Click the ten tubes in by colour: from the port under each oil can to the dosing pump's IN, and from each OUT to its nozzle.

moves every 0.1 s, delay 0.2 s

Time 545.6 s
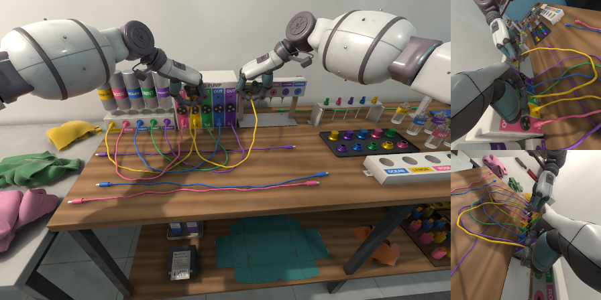C538 R523576422492598519400491504000t524549634i528568636m509554589e611530320 L472579416502597524404509474000t524450633i530433637m509445584e383533306 E495538

L499502504i499513492
L499502504m500500498
Lt502486492i500514491m500499498
L500500502t504487493i503513492
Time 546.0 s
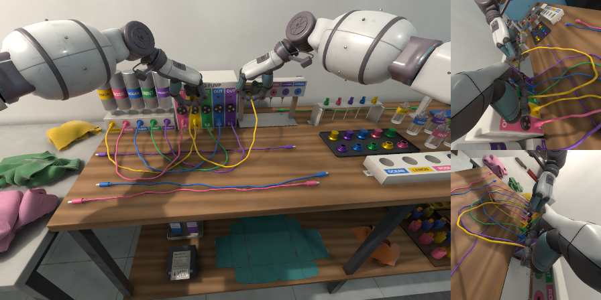C538 R523576422492598519400491504000t524549634i528568636m509554589e611530320 L472579417502597524404508474000t522450634i528434637m509445580e384533307 E495538

hold
hold
hold
hold
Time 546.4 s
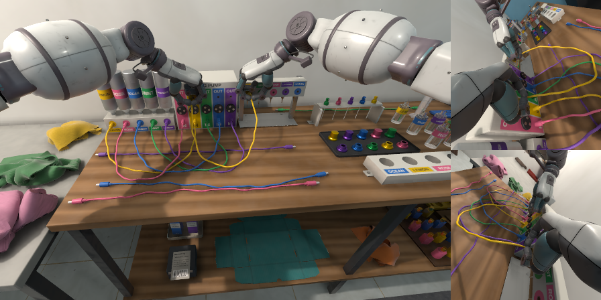C538 R523576422492598519400491504000t524549634i528568636m509554589e611530320 L471579417502597524404509474000t522450634i527434637m509444579e384533307 E495538

hold
L500501502
hold
hold
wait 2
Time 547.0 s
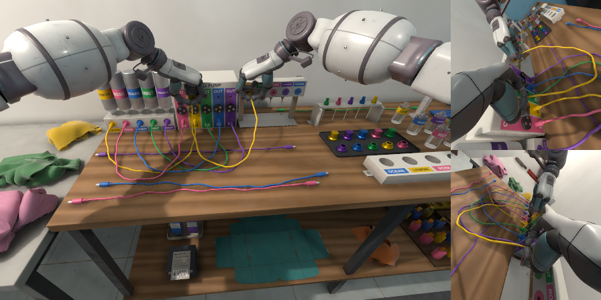C538 R523576422492598519400491504000t524549634i528568636m509554589e611530320 L472579418502597524404509474000t522450634i527434637m509444579e384533307 E495538

L500501495e496495497
L501501490
L502502491
L503504497
L502503502
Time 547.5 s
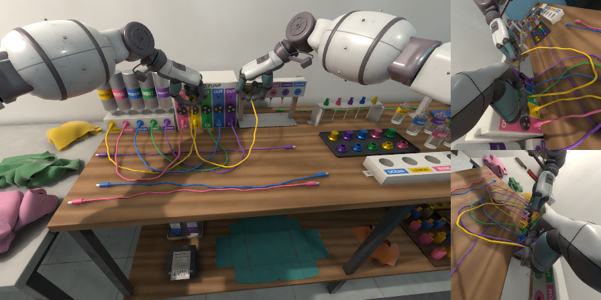C538 R523576423492598519400491504000t524549634i528568636m509554589e611530320 L472580415502597525404509474000t522450634i528434637m509444579e382532305 E495538

L501501504
L500501505
L499501505
L499501504
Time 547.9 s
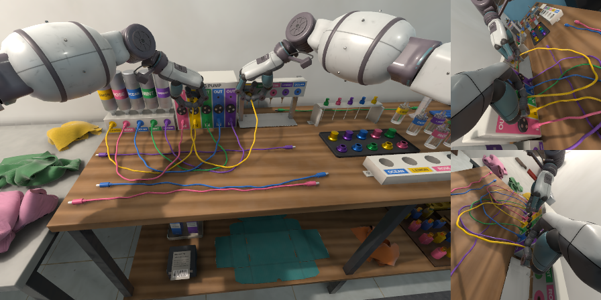C538 R523576422492598519400491504000t524549634i528568636m509554589e611530320 L473580415502597524404509474000t522450634i528434637m509444579e383533306 E495538

L500500504
hold
hold
hold
